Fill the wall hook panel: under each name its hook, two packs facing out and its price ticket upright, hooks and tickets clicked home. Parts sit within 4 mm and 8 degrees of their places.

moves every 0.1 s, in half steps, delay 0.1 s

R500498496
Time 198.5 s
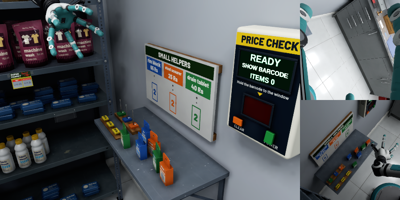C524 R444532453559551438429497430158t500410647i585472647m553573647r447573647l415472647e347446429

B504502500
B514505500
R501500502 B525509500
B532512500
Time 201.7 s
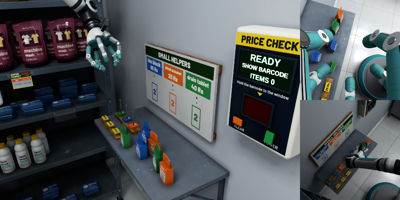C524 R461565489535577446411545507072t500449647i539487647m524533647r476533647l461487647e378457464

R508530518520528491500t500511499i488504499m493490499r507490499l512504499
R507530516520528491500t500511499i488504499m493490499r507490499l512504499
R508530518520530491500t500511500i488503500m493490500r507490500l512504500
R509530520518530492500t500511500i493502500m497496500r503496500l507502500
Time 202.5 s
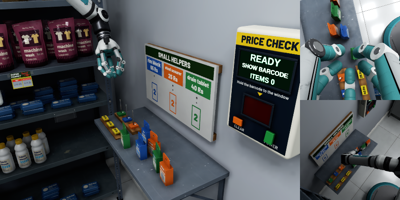C524 R464580499524586456433548557027t500476647i519494647m512517647r488517647l481494647e388464471

R507528516516530493500t500501500i499500500m499499500r501499500l501500500
R508530518516532493500t500501501i501500501m501501501r499501501l499500501
R508530518516532493500t500511495i488505492m492489492r508490492l512505492
R510530518515532494500t500499501i504499502m502503502r498503502l496499502
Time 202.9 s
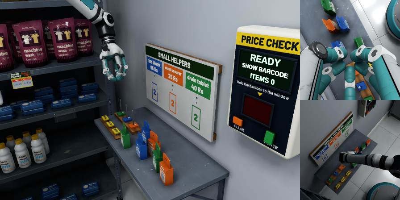C524 R466587504518590461452543577018t500480646i515495645m509513645r491513645l485495645e392469474

R510528518515532494500t500499501i502499501m501501501r499501501l498499501
R508528518515532494500t500495504i509498505m505507504r495506504l491498505
R507530516515532494500t500499501i505499502m503504502l495499502
R507530516515534494500
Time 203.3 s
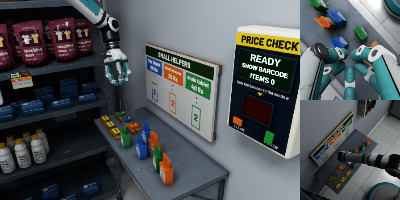C524 R468595510514594468479534591020t500481647i517495646m510514646r490514646l483495646e397474477

R508530518513534494500
R508528518513534494500
R508530518514534496500
R508532518514532496500
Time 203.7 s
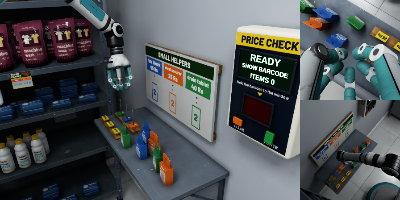C524 R470601514510596473502527596021t500481646i518494646m511515647r489515646l482494646e400478478

R510530518512532497500
R508530518512534497500
R508532518512536497500
R508532518512534497500
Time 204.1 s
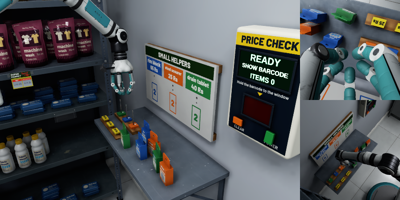C524 R471608519506598480528518594021t500481646i518494646m511515647r489515646l482494646e404484480

R508534518512534497500
R509534520512534497500
R509534520510534498500
R509534520510534498500
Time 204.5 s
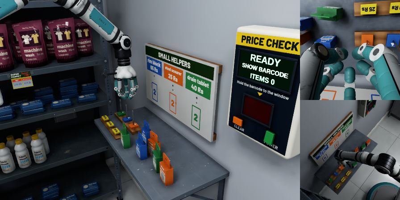C524 R473616524504599486552510585021t500481646i518494646m511515647r489515646l482494646e408490482

R509538520511536500500
R509538520511536500500
R509540520511534500500
R507540521511534500500
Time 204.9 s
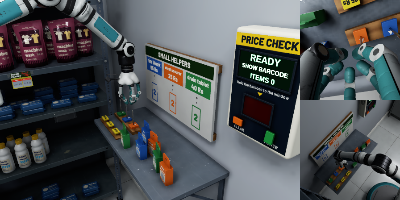C524 R476625530501600493573504568021t500481646i518494646m511515647r489515646l482494646e411498484

R506538519508532499500
R506534515508526499500
R504524509506518499500
R503514501503512501500
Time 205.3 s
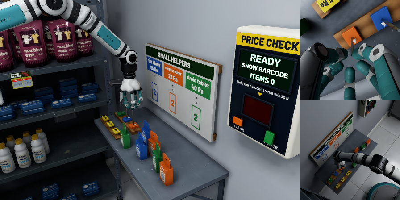C524 R477634534500600499586500550021t500481646i518494646m511515647r489515646l482494646e414506486

hold
R498500496
R499498498502500499500
R499498498
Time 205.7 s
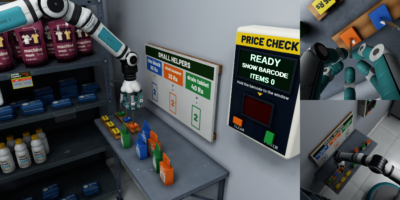C524 R477635534500600500588500547021t500481646i518494646m511515647r489515646l482494646e414508486

hold
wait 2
R498496496
R498496495
hold
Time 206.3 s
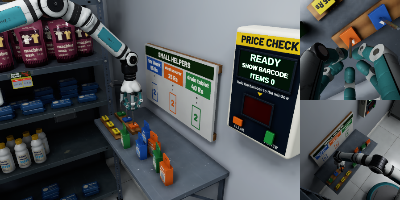C524 R477635534500600500588500547021t500481646i518494646m511515647r489515646l482494646e414507486

hold
hold
R499508498
R500520500
R502538499
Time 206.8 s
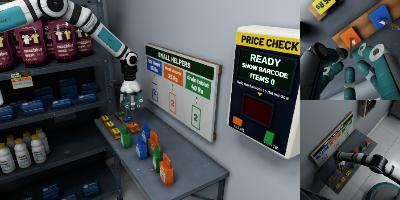C524 R477635534500600500588500547021t500481646i518494646m511515647r489515646l482494646e415508486

R503552501
R500560500
R499558498
R498552496
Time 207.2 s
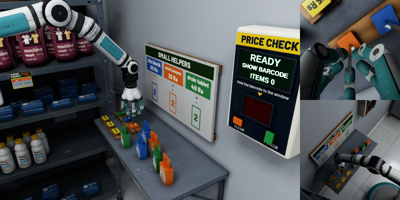C524 R478647535500600499588501547021t500481646i518494646m511515647r489515646l482494646e416517487

R498546496
R499532498
R499520498
R499508498
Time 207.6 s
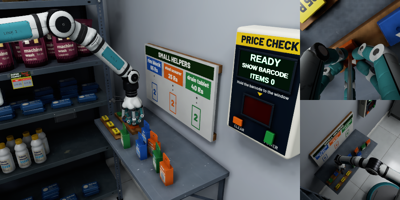C524 R477657535500600500588500547021t500481646i518494646m511515647r489515646l482494646e417526488

Rr500501500
Rt500501500i499500500m499499500r501499500l501500500
Rt500504500i496501500m497496500r503497500l504501500
hold
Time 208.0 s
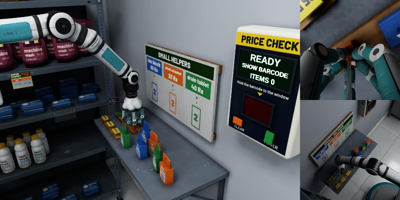C524 R478658535500600500588500547021t500481646i518494646m511515646r489515646l482494646e417527488

Rt500504500i496502500m497496500r503496500l505502500
Rt500504500i495502500m497496500r503496500l505502500
Rt500504500m497496500r503496500l505502500
Rt500504500i495502500m497496500r503496500l505502500
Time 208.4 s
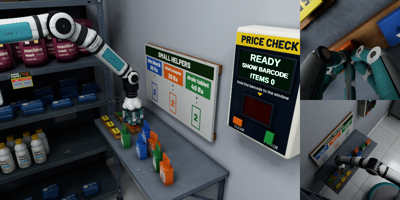C524 R478658535500600500588500547011t500486646i514495647m508511647r492511647l486495647e417527488

Ri495502500m497495500r504495500l505502500
Rt500500499i494502499m496494501r504494500l506502499
Rt500500499i492503501m495493501r505493501l508503501
Rt500507497i488505497m492490496r508490496l512505497
